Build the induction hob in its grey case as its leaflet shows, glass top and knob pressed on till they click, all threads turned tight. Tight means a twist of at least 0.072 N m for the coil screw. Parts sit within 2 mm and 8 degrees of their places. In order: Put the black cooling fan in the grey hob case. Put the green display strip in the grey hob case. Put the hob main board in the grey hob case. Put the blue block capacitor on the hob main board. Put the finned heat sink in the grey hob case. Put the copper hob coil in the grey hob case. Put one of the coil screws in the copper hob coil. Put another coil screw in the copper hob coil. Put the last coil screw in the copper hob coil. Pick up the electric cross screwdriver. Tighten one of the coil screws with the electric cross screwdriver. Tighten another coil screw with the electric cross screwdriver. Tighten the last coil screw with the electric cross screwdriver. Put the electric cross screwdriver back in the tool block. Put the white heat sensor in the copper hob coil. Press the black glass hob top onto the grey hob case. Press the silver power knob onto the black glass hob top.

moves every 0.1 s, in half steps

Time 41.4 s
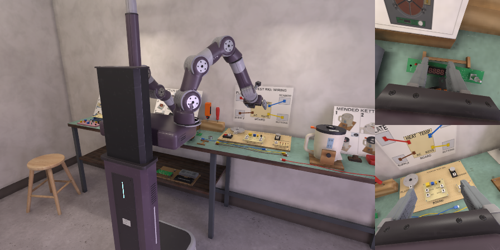C517 R602575577548553570583500444094e537490518 L501640659533573559587501450039e448551585

Re500496500 Le492520493
hold
Re500498500 Le491522491
L499500503
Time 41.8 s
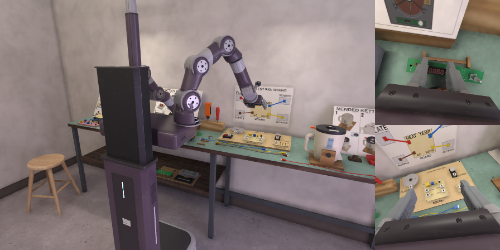C517 R602575577548553570583500444094e537489518 L501640659533574559587501450039e446554584

L502490508
L504484512496500500500
L502478508489498506500
L499474503482496509500
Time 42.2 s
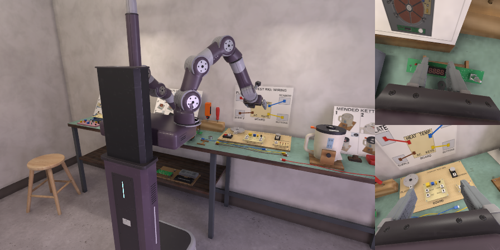C517 R602575577548553570583500444094e537489518 L502637661531577555587500451039e449549587

L499474498479496511500
R497498499 L496476497477496512500
Re501502502 L494476497476494515500e536434549
L492476497476494515500
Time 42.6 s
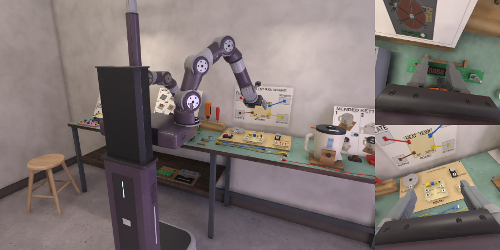C517 R602575577548553570583500444094e537489518 L501632661521588543589501454039e457533598

L497476495477496512500
L499482494481496507500
L501484497488498504500
hold
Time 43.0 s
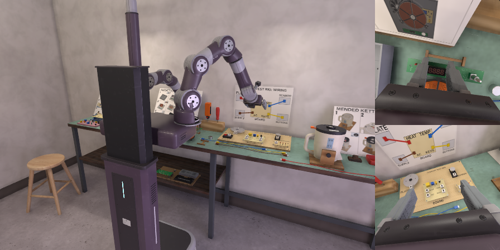C517 R602575577548553570583500444094e537489518 L501630660515593533590501455039e458530600

L497496499498500501500
hold
hold
L487492484
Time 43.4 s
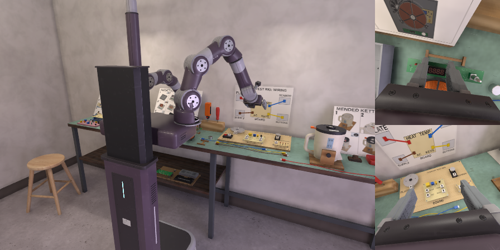C517 R602575577548553570583500444094e537489518 L501630660515594532590501455039e458531600

L474486466
L459480447
L446478431
L439474421
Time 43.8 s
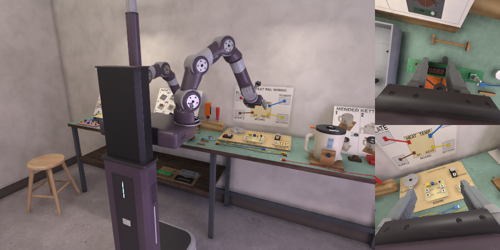C517 R602575577548553570583500444094e537489518 L492626648515593533590501455039e456519597

L437474418
L436476416498498501500
L435476414
L437476418
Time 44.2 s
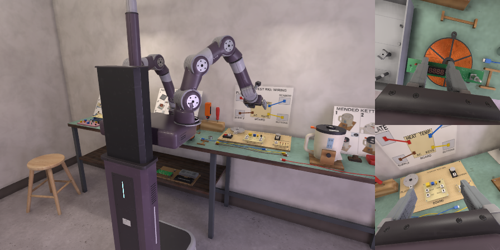C517 R602575577547553570583500444094e537489518 L479620632515593533590501456039e448508586

L441480425
L454486442
L468490460
L483496480
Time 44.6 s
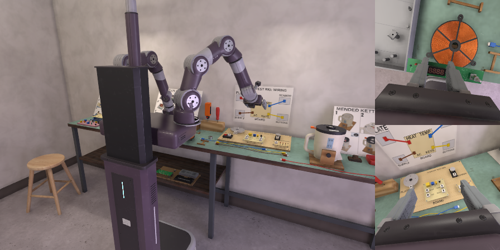C517 R602575577548553570583500444094e537489518 L471617621515593533590501456039e440504576

L494498492
hold
hold
B500501500
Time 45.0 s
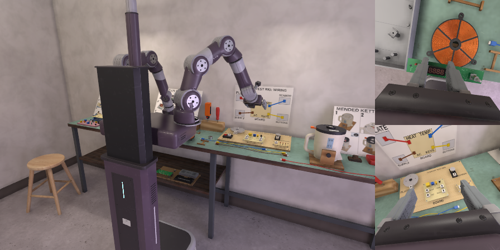C517 R602575577548553570583500444094e537489518 L471617621514593532590501456039e439503575

B500507500
B500518500
B501532499
B501544499
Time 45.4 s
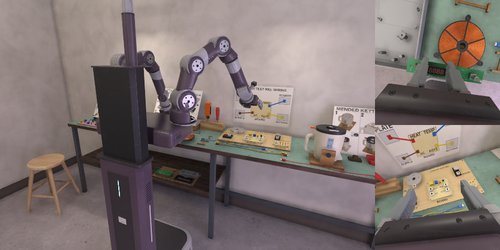C517 R595576581547553570583501444094e530489521 L463617625514593533590502456039e433503579

L492500502499500498500 B501554499
B501560499
B501564499
B501565499
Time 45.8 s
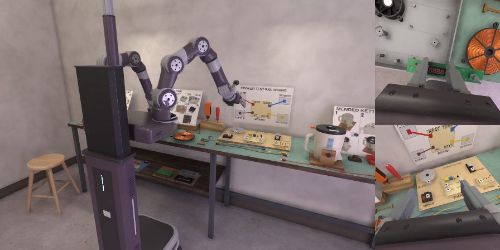C517 R572575593548553570583500444094e509489532 L440617637515594532590501456039e412503590

L499498498 B501563498
B502558498
B501550499
B501539500
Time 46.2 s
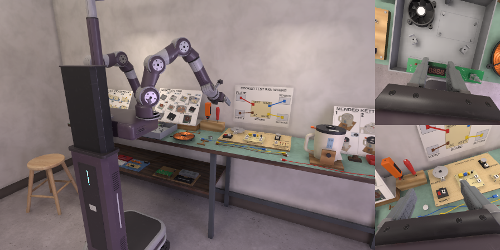C517 R551575603548553570582500443094e488489543 L420617648515594532590501455039e391503601

B500526500
B500512500
hold
hold
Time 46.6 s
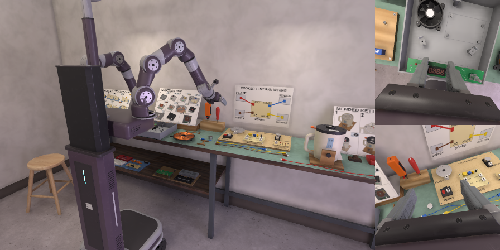C517 R548575605548553570582500443094e482489546 L416617650515593532590501455039e384503604

hold
hold
hold
hold
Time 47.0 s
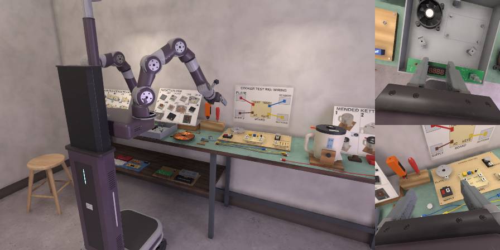C517 R547575605548553570582500443094e482489546 L416617650515593532590501456039e385503604

hold
L501514497
L503530496
L502536495
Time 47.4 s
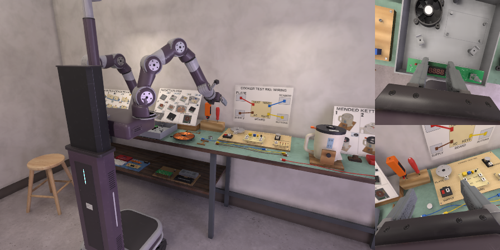C517 R548575605548553570582500443094e482489546 L417621649515594532590501456039e385506605

L500530496
L499516498
L499504498
hold
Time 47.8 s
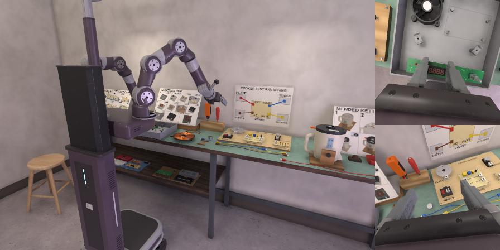C517 R548575605548553570582500443094e482489546 L417625649515593532590501456039e385511604

hold
L494512497
L491526491
L492530493
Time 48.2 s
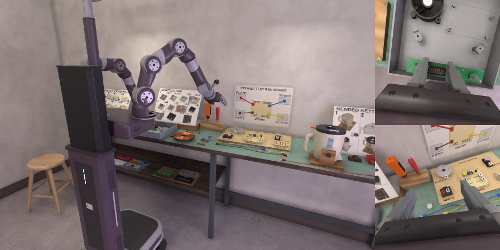C517 R548575605548553570582500443094e482489546 L416629648515594532590501456039e385513604

L495524496
L496514497
hold
hold
hold
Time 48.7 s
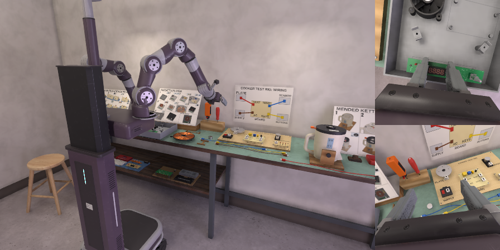C517 R548575605548553570582500443094e482489546 L416631648515593532590501455039e384517603

hold
L498500501
L498502501
L498504501
L499506498
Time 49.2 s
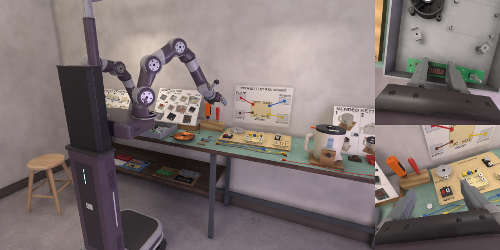C517 R548575605548553570582500443094e482489546 L416632648515594532590501456039e385518604

L498508496
L497508499
L498508501
L497508499
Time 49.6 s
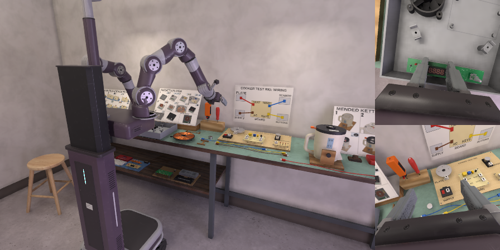C517 R548575605548553570582500443094e482489546 L416634648515594532590501456039e385520604

L497506499
L497498499
hold
hold
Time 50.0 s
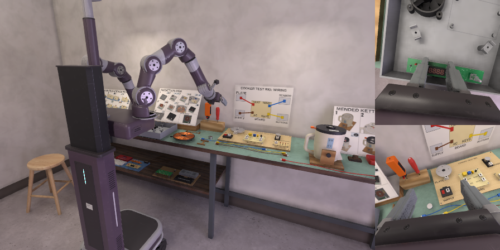C517 R548575605548553570582500443094e482490546 L416634648515594532590501456039e384520603

hold
hold
hold
L497498499500500500510
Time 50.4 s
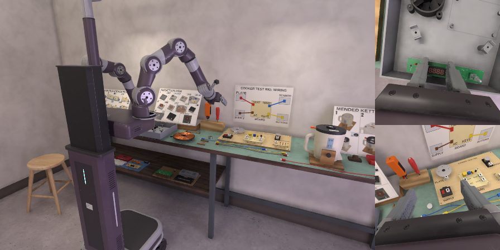C517 R548575605548553570582500443094e482489546 L416634648515593532590501455039e384520603

L497498499500500500509
hold
hold
L500486500
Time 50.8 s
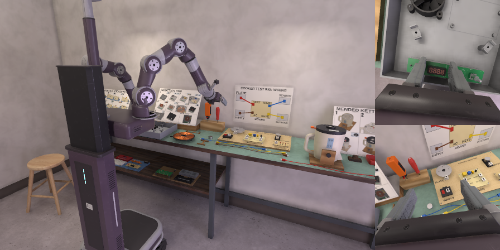C517 R548575605548553570582500443094e482489546 L416634648515594532590501456048e384520604

L498466501
L487444509
L465432525504496498500
L441444542507494496508
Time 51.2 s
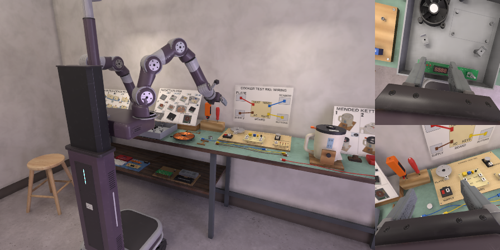C517 R548575605548553570582500443094e482489546 L412622652516593534590501457048e382510604

L419476560510494497500
L407500568512492496500
L404510572512492496500
L403510570513492495500
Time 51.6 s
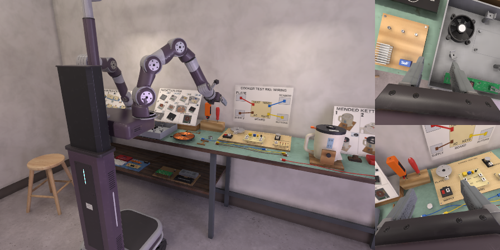C517 R548575605548553570582500443094e482489546 L394622666517589542592501461056e371512606

L403510570514492497500
L405510569514490497500
L405510569514490497500
L404510572514492497500e456534532
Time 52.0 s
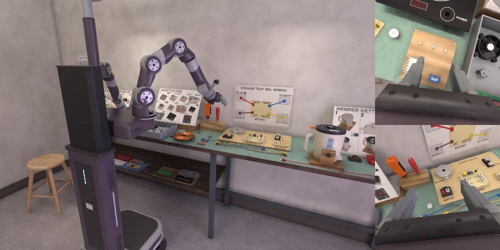C517 R548575605548553570582500443094e482489546 L375625681517585551594501467056e361520609

L403510570514492497500e454528542
L404510572513492495500e453530544
L403510570513490495500
L403508570514490497500
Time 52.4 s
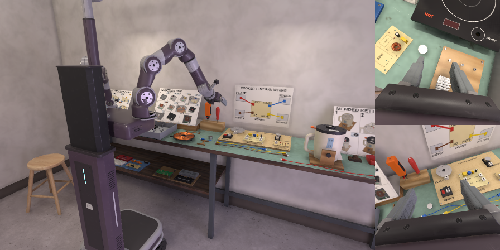C517 R548575605548553570582500443094e481490546 L356627697517579559596500472056e351526619

L403508570514492497500
L407508568514492497500
L411508567513492495500
L421506557512492496500
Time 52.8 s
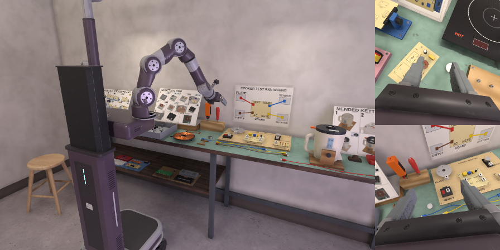C517 R547575605548553570582500443094e481490546 L338630711517573566597499477056e340535627

L441506542508494498500
L464502526507496501500
hold
L496496500503498501500
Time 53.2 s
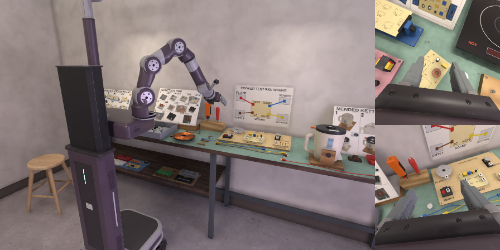C517 R547575605548553570582500443094e481490546 L332630716516571569598499478056e335540630

hold
hold
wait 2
L502498499
hold
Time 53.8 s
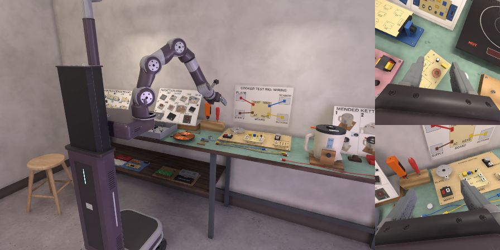C517 R547575605548553570582500443094e481490546 L332630716515571569598499479056e336540630

L502496499
hold
hold
L504514498500500500479
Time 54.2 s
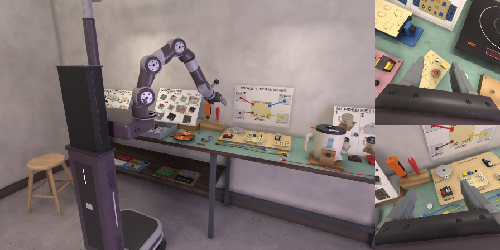C517 R547575605548553570582500443094e481490546 L332630716515571569598499479056e336540630

L506530499
L506542499500498500500
L504542498
L503538496
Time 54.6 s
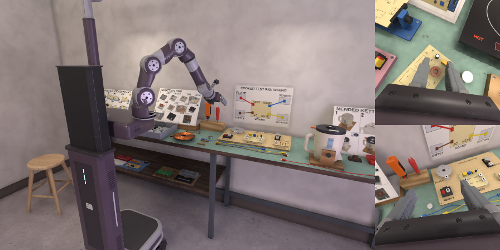C517 R547575605548553570582500443094e481490546 L333639716515571569598499480035e336547630

L501528497
hold
L499502498
L499498498
hold
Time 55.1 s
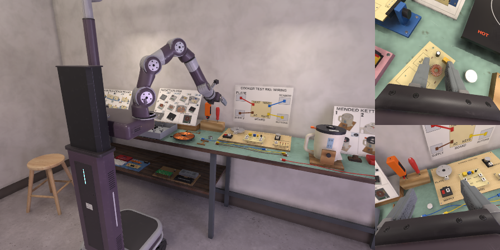C517 R547575605548553570582500443094e481490546 L333642716515571569598499480035e336551630

L501498497500500500465
hold
hold
hold
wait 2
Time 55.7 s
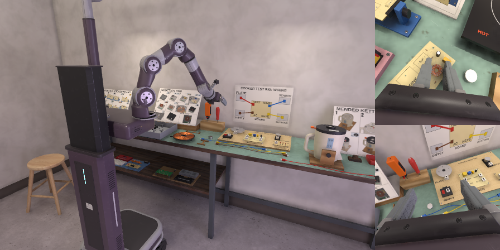C517 R547575605548553570582500443094e481490546 L333642716515571569598499480027e337551630

L499474498
L499448498
L505418497500502500500
L518406491500506500500
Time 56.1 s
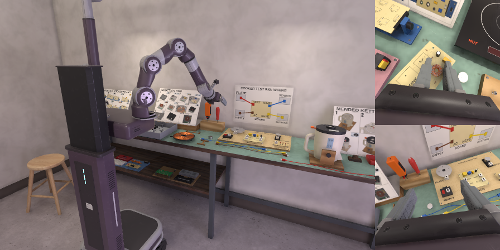C517 R547575605548553570582500443094e481490546 L334631716515571569598500479027e337542629

L548416480500516500500
L580440468500526500500
L602470458499532498500
L611492454499536498500
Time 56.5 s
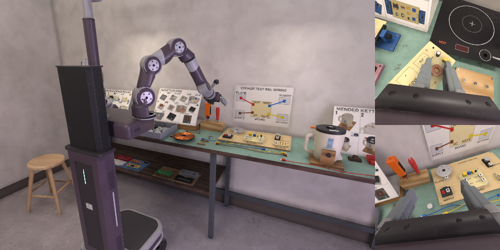C517 R547575605548553570582500443094e481490546 L350620709527571565593500462027e342529625

L615502452499536498500
L615504452500536500500
L614504450500538500500
L616504449499538498500
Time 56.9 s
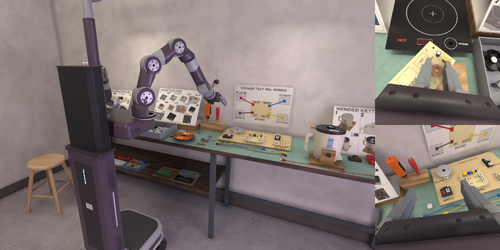C517 R547575605548553570582500443094e481490546 L374622699542571556580500440027e350527622

L613502448499536498500
L614502450499536498500
L613504448499538498500
L611502449500538500500
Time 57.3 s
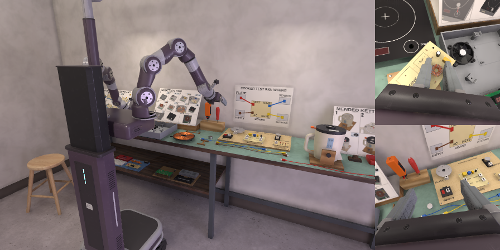C517 R548575605548553570582500443094e481490546 L397623689556571544562499422027e359527621

L610502447500536500500
L612502447499536498500
L610504447499536498500
L610502447501538497500
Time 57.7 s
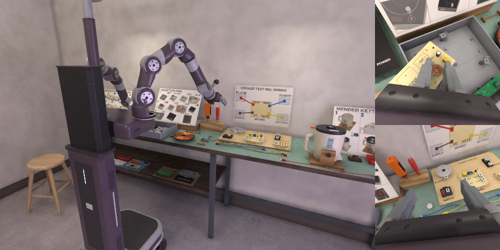C517 R548575605548553570582500443094e481490546 L420624678564571528541499409027e368527621

L608502448502536499500
L608502448500536500500
L604502448499536498500
L597502452499532498500
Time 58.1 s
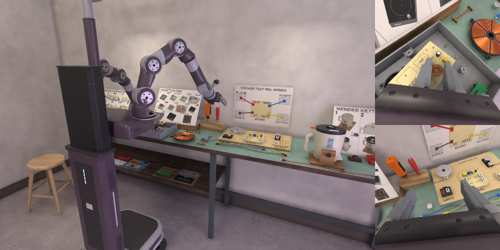C517 R548575605548553570582500443094e481490546 L442625667570571511516499401027e380530622

L576500463501526497500
L552498473502518499500
L526498484500510500500
hold
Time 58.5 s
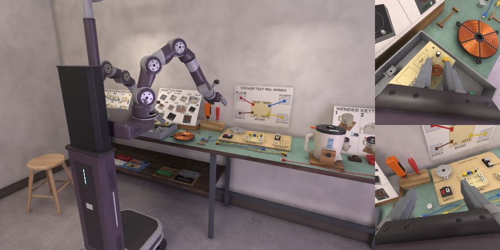C517 R548575605548553570582500443094e481490546 L452625663570571503506499400027e386532622

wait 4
L497498499
hold
hold
hold
L499510498
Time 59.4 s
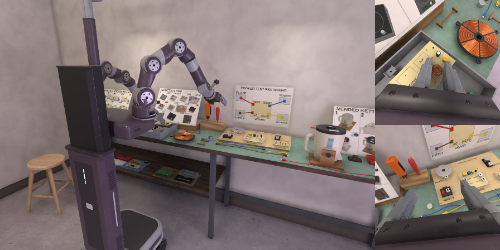C517 R548575605548553570582500443094e481490546 L452625663570571503505499400027e386532622

L500524496
L500536496
L499540498
L497534499
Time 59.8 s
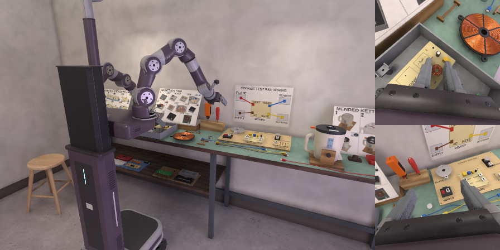C517 R548575605548553570582500443094e481490546 L452633662570571503505499400027e387538623

L497526499
L497514499
hold
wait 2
L499498498
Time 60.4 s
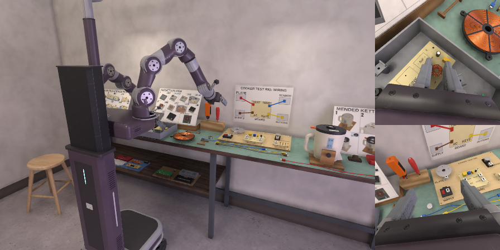C517 R548575605548553570582500443094e481490546 L452636662570571503505499400027e387541624

L500500500
L500502500
L499506498
L497506499
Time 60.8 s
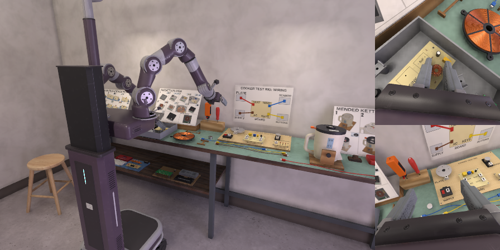C517 R548575605548553570582500443094e481490546 L452637662570571503505499400027e388542624

L497498499
hold
hold
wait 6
L497500499
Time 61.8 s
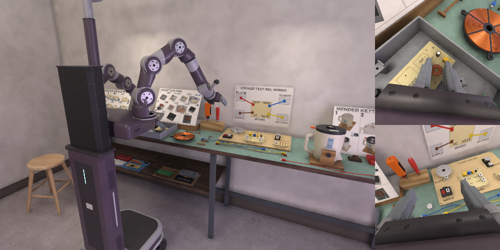C517 R548575605548553570582500443094e481490546 L452637662570571503505499400027e387542624

L498502496
L498502496
L499500498
L500500500
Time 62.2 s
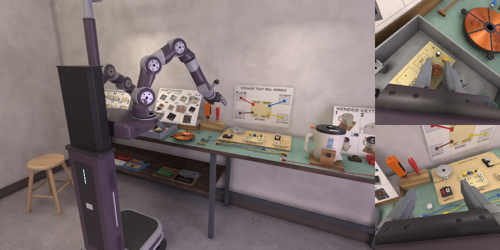C517 R548575605548553570582500443094e481490546 L452638662570571503505499400027e388543624

L500500500
L500502500
L498502501
hold
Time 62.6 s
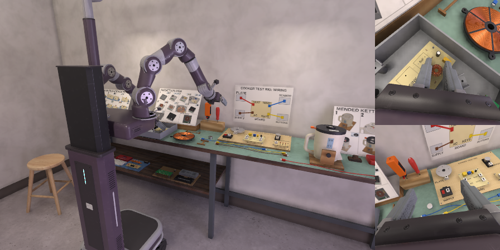C517 R548575605548553570582500443094e481490546 L452639662570571503505499400027e388543624

L497500499
L497500499
L497500499
L496500497
hold
L499502498
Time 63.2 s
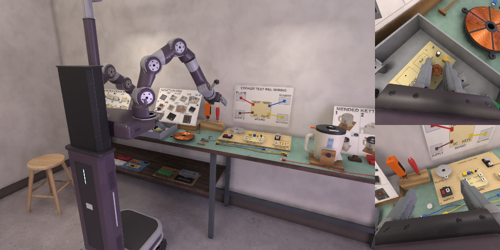C517 R548575605548553570582500443094e481490546 L452639662571571503505499400027e387544624

hold
L499500498
hold
hold
hold
